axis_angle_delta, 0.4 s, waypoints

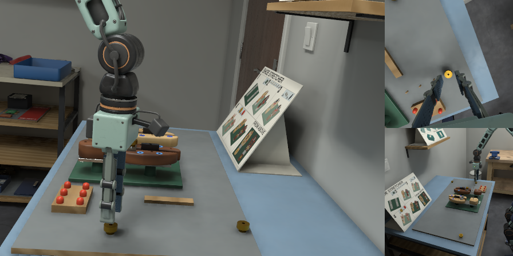R 488 -82 868, 0 0 -100, -17 -99 0, 38. Base. Camera 546 -853 1229, 9 96 -25, 99 -7 10

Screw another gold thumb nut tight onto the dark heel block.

position: 0.0 0.1 -0.8; rotation: -0.58 0.07 0.81 0.4
base: 0.0 0.0 0.0
